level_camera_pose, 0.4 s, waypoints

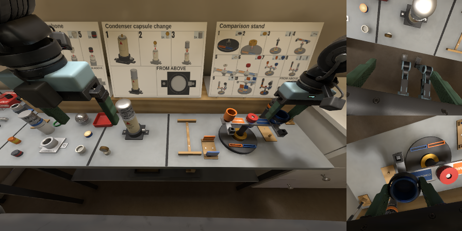R 375 307 268, 0 100 0, -100 0 4, 58. L -195 204 169, 0 100 0, 100 0 -2, 110. Base. Head 1 49. Camera 465, 0 75 66, 100 0 0
R594577317500600500400500504058 L451551292500600500600500498110 B500500500 E500500

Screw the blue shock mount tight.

R594577317500600500446500584052 E501500
